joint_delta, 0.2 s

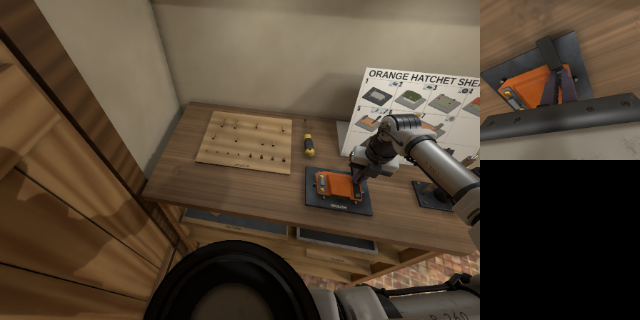R joints 98 94 -102 96 -87 77 23, 580 -410 50, 1 -1 -100, -42 -91 0, 7. Torso joints 648. Base. Camera 245 -7 631, 61 -5 -79, -9 -100 0

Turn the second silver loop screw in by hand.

R501501499503500499525515 B500500500
